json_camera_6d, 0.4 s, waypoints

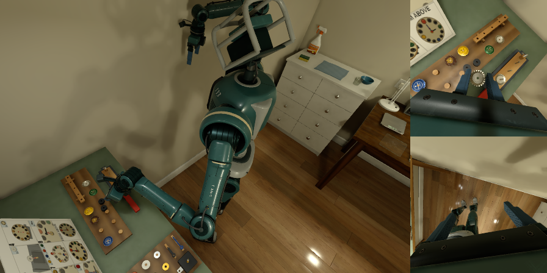R -62 -412 1104, -18 63 75, 29 -70 66, 110. L -399 241 899, -65 45 61, 16 -71 69, 34. Base. Camera 1810, 11 -67 -73
{"right": {"position": [-0.062, -0.412, 1.104], "rotation": [-0.940, -0.337, 0.052, 0.287, -0.698, 0.656], "gripper": 0.110}, "left": {"position": [-0.399, 0.241, 0.899], "rotation": [-0.742, -0.547, -0.387, 0.161, -0.706, 0.690], "gripper": 0.034}, "base": [0.000, 0.000, 0.000]}

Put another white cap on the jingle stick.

{"right": {"position": [-0.062, -0.412, 1.104], "rotation": [-0.940, -0.337, 0.052, 0.287, -0.698, 0.656], "gripper": 0.110}, "left": {"position": [-0.425, 0.177, 0.966], "rotation": [-0.709, -0.637, -0.304, 0.316, -0.671, 0.671], "gripper": 0.030}, "base": [0.000, 0.000, 0.000]}
